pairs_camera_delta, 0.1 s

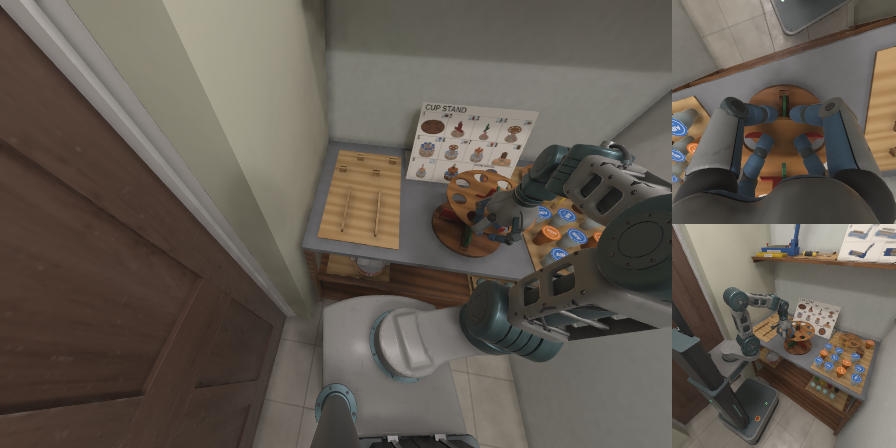R 443 15 657, 4 48 88, -34 -82 46, 37, tips 0 -24 155, 24 0 155, 0 32 157, -32 0 158. Base. Camera 732, 0 -54 -84

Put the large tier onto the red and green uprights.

position x=+0 y=+0 z=-1 rotation rx=+0.3 ry=+0.1 rz=+0.0 grip=-15 thumb thumb_x=-1 thumb_y=+8 thumb_z=-4 index index_x=-15 index_y=+10 index_z=-7 middle middle_x=-9 middle_y=-39 middle_z=-24 ring ring_x=+40 ring_y=+8 ring_z=-25 | base forward=+0 left=+0 turn_left=+0.0
